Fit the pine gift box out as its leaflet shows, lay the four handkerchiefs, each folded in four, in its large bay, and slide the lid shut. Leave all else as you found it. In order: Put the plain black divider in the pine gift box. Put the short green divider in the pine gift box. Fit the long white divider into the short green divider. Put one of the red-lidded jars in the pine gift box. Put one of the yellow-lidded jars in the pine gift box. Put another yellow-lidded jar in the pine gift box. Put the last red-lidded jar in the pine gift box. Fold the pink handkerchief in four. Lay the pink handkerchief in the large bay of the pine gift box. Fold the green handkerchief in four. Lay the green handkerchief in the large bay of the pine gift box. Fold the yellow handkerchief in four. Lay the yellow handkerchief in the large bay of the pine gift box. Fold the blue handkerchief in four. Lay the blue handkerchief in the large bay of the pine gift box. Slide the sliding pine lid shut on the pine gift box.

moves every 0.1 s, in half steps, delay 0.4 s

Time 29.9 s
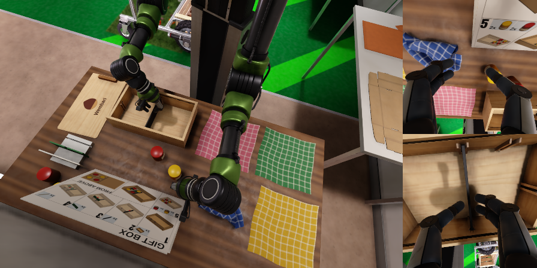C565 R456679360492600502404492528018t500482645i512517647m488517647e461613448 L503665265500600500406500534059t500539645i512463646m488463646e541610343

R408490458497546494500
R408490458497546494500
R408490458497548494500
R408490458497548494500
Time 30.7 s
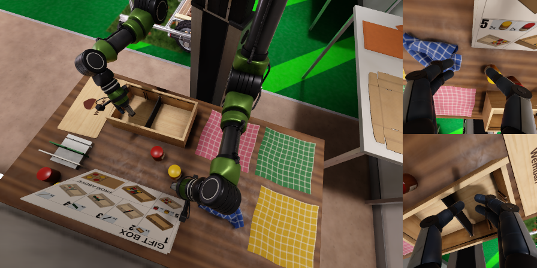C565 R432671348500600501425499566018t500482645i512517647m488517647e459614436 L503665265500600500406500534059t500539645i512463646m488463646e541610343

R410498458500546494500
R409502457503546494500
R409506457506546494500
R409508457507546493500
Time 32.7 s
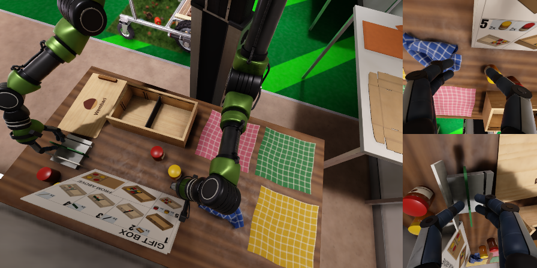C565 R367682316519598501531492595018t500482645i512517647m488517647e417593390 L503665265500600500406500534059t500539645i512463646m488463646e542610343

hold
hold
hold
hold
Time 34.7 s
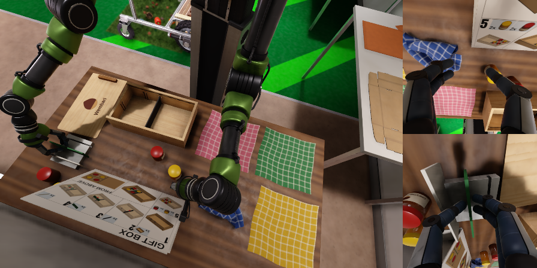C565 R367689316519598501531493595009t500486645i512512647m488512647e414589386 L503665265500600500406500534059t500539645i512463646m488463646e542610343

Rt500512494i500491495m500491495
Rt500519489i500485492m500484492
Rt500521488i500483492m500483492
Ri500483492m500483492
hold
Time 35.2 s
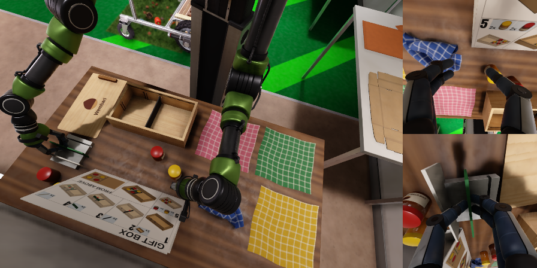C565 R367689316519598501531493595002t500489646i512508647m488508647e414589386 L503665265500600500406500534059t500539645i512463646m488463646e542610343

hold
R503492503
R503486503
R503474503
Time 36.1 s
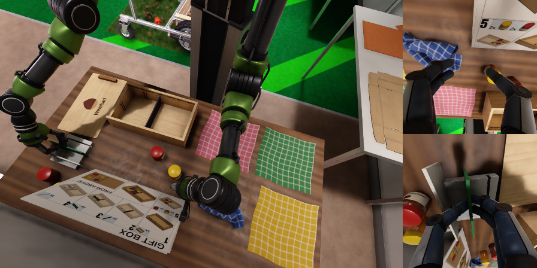C565 R367687316519598501531493595000t500491644i512507646m488508646e415591388 L503665265500600500406500534059t500539645i512463646m488463646e542610343

R519418517
R528422526
R548438542501498499500
R571458560
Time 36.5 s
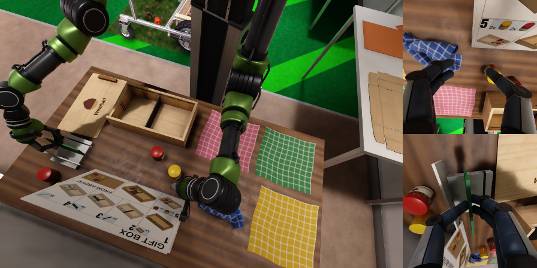C565 R367679316518598501531493595000t500491644i512507646m488508646e419596392 L503665265500600500406500534059t500539645i512463646m488463646e542610343

R586478573
R594490579500498500500
R597496582
R597498582501498499500
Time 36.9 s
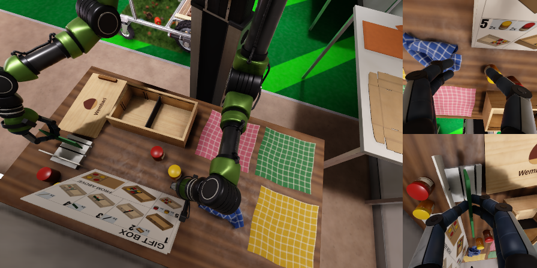C565 R371666320518598501531493595000t500492644i512507646m488508646e426602399 L503665265500600500406500534059t500539645i512463646m488463646e542610343

R596498580501498499500
R596498580t500519490m500482491
R596498580501498499500
R596498580
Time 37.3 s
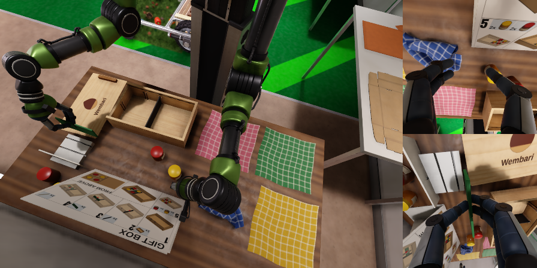C565 R386663332518598501530493595000t500492644i512507646m488508646e439610412 L503665266500600500406500534059t500539645i512463646m488463646e542610343

R596498580501496499500
R594498582
R593500580
R587502574499498499500
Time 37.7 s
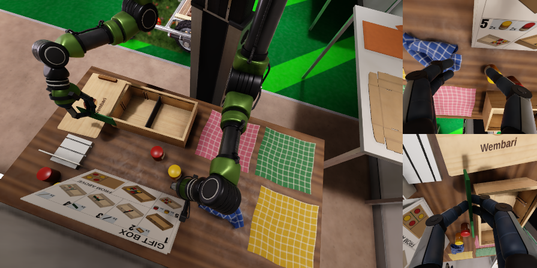C565 R402663345518598502529493595000t500491644i512507646m488508646e453614427 L503665265500600500406500534059t500539645i512463646m488463646e542610343

R571504560
R554508545
R536508532
R529510525
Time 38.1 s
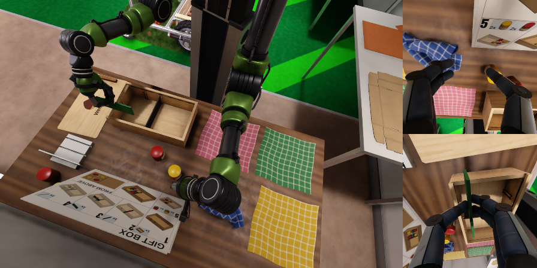C565 R418663358518598502528493596000t500491644i512507646m488508646e465614442 L503665265500600500406500534059t500539645i512463646m488463646e541610343

R519508517
R512506513
R508502509
hold
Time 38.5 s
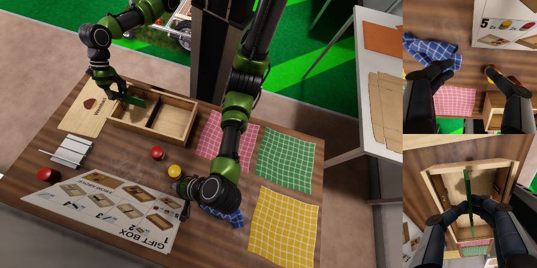C565 R428664366518598502527493596000t500491644i512507646m488508646e472611453 L503665266500600500406500534059t500539645i512463646m488463646e541610343

hold
hold
hold
hold
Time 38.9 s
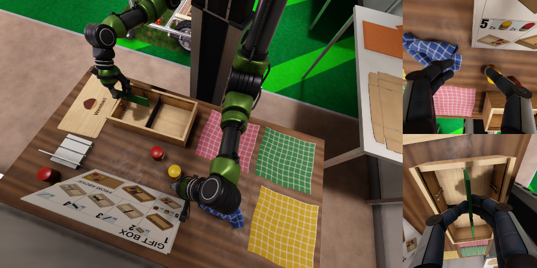C565 R431665368519598502527493596000t500491644i512507646m488508646e473610456 L503665265500600500406500534059t500539645i512463646m488463646e541610343

R499500501
R499502501
hold
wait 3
R501502501
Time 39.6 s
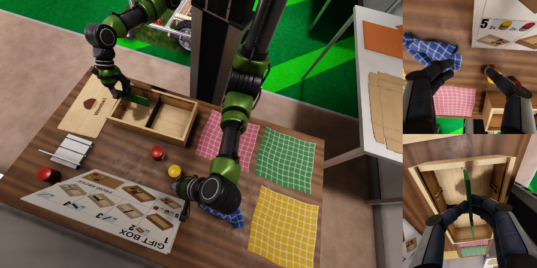C565 R431666368519598502527493596000t500491644i512507646m488508646e473610456 L503665265500600500406500534059t500539645i512463646m488463646e541610343

R501504501503500500500
R500508500
R500510500504500499500
R501512499504500499500
R501512499504500499500
R501512499504500499500
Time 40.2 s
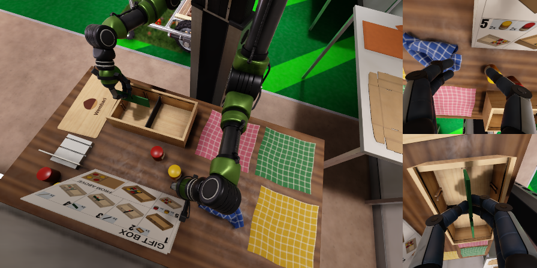C565 R431666368519598503527492596000t500491644i512507646m488508646e473611456 L503665265500600500406500534059t500539645i512463646m488463646e541610343

R500512500504500499500t500518491
R500514500
R500514500
R501514501
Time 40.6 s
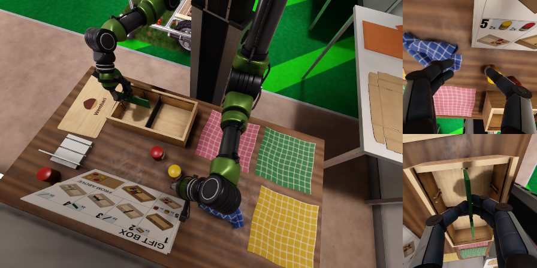C565 R431668368519598505527490596000t500491644i512507646m488508646e472611454 L503665265500600500406500534059t500539645i512463646m488463646e541610343

R500512503
R500512503
R500514503
R501514501
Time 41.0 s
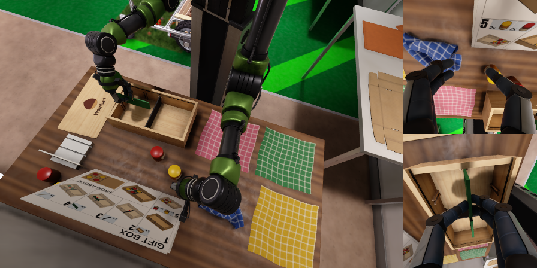C565 R431671367520598507527488595000t500491644i512507646m488507646e471611453 L503665265500600500406500534059t500539645i512463646m488463646e541610343

R500496503
R497494503
hold
hold
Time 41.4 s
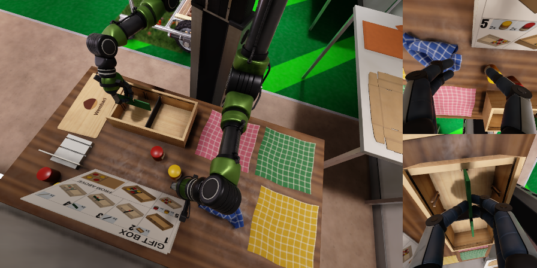C565 R431673367520598507527488596000t500491644i512507646m488507646e471611453 L503665265500600500406500534059t500539645i512463646m488463646e541610343

hold
hold
hold
R500500500
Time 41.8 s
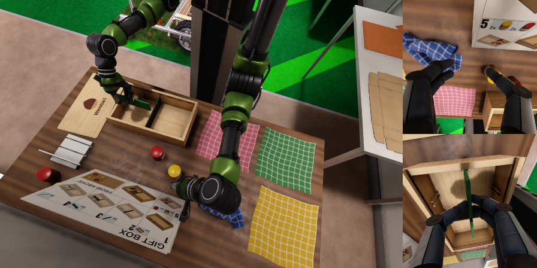C565 R431672367520598507527488595000t500491644i512507646m488507646e471611453 L503665265500600500406500534059t500539645i512463646m488463646e541610343

R500504500
R500506500
R500510500i500482491m500482490
R499512501
R500498503
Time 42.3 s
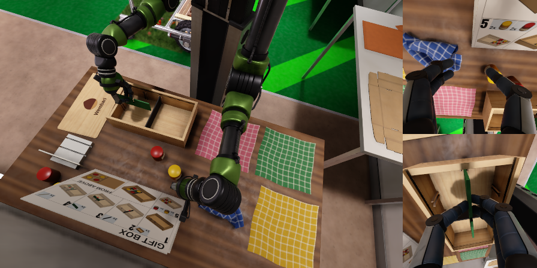C565 R431672367520598507527488595000t500491644i512507646m488507646e471611453 L503665265500600500406500534059t500539645i512463646m488463646e541610343

hold
hold
hold
R501498501
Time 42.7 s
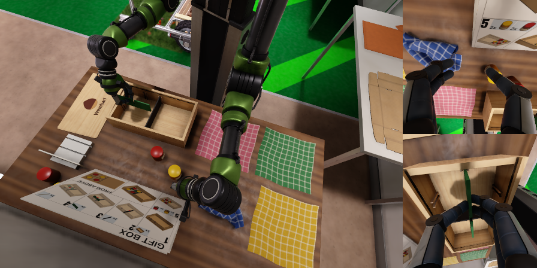C565 R431674367520598507527488595000t500491644i512507646m488507646e471612453 L503665265500600500406500534059t500539645i512463646m488463646e541610343

hold
hold
R499500501
R499502501
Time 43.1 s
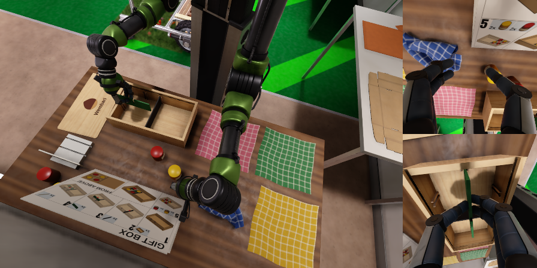C565 R431673367520598507527488595000t500491644i512507646m488507646e471611453 L503665265500600500406500534059t500539645i512463646m488463646e541610343

R499504501
R499506501
R500506503
R500508503
R500508503
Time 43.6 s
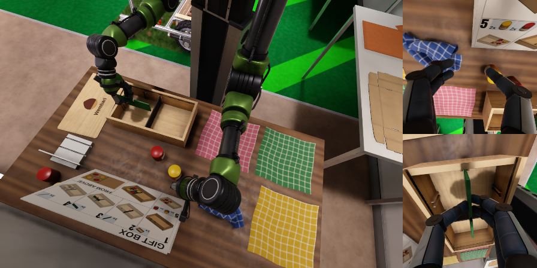C565 R431673367520598507527488596000t500491644i512507646m488507646e471612453 L503665265500600500406500534059t500539645i512463646m488463646e541610343

R500508503
R500508503
R500508503
R500508503
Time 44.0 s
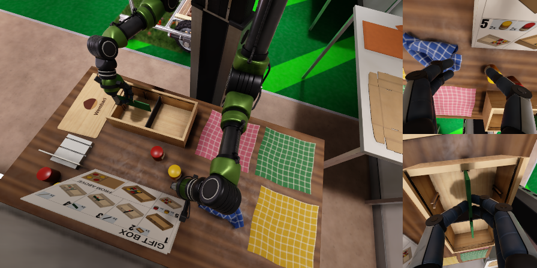C565 R431674367520598507527488596000t500491644i512507646m488507646e471612453 L503665265500600500406500534059t500539645i512463646m488463646e541610343

R499508501
R500508500
R500508500
R500508503
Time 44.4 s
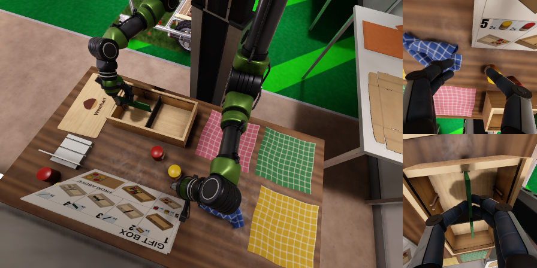C565 R431676367520598507527488596000t500491644i512507646m488507646e471612453 L503665265500600500406500534059t500539645i512463646m488463646e541610343

R500508503
R500506503
R500506503
R500506503
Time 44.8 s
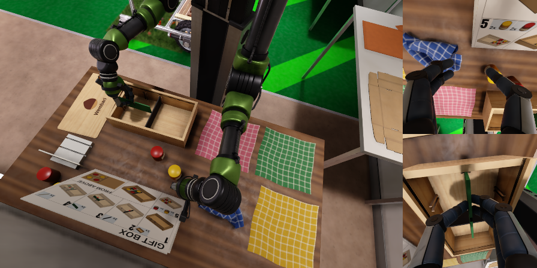C565 R431677367520598507527488595000t500491644i512507646m488507646e470612453 L503665265500600500406500534059t500539645i512463646m488463646e541610343

hold
hold
hold
hold
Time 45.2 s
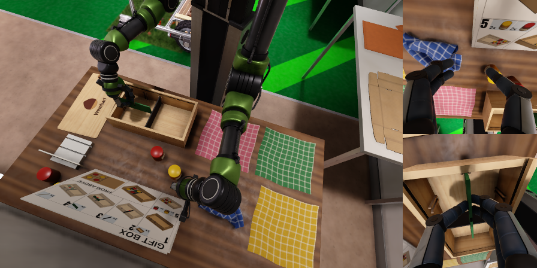C565 R431679367520598507527488596000t500491644i512507646m488507646e470612453 L503665265500600500406500534059t500539645i512463646m488463646e541610343

R500502503
R500504503
R500508503
R500510500
R500512500
R501514501
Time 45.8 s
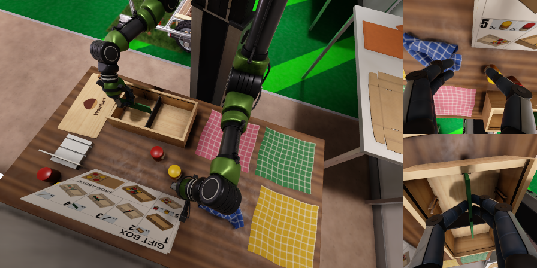C565 R431679367520598507527488596000t500491644i512507646m488507646e470612453 L503665265500600500406500534059t500539645i512463646m488463646e541610343

R500514503
R500514503
R500514503
R501514501
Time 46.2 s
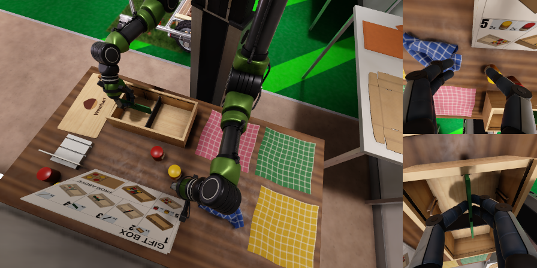C565 R431681367520598507527488595000t500491644i512507646m488507646e470612452 L503665265500600500406500534059t500539645i512463646m488463646e541610343

R501514501
R501514501
R500512503
R500510503499500499500
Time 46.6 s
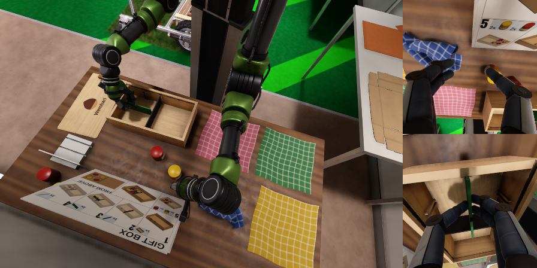C565 R431683367520598507527488595000t500491644i512507646m488507646e470612452 L503665265500600500406500534059t500539645i512463646m488463646e541610343

R500510503
R501508501
R501508501
R501506501
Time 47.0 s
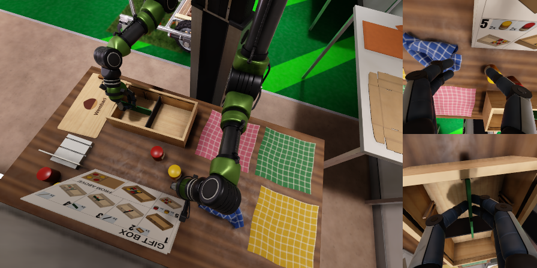C565 R431686367520598507527488595000t500491644i512507646m488507646e470612452 L503665265500600500406500534059t500539645i512463646m488463646e541610343

R500506503
R500506503
R500506503
R501506501
